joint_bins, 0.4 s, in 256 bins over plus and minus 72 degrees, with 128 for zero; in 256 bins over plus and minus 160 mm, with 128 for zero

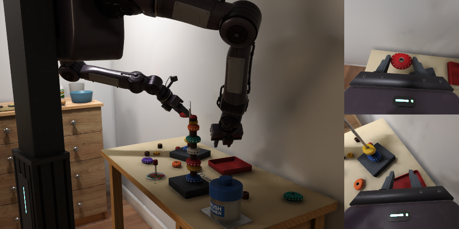R joints 65 53 -122 86 7 5 -111, 514 -191 847, 47 56 -68, 76 -65 0, 40. L joints 26 34 -61 95 0 -47 -122, 580 80 922, 73 -15 -67, -21 -98 0, 60. Torso joints 862. Base. Camera -467 -968 1214, 67 72 -20, 73 -68 -2

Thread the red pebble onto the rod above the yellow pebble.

128 128 128 128 128 128 128 93 133 124 126 149 132 95 133 116 128 128 128 128
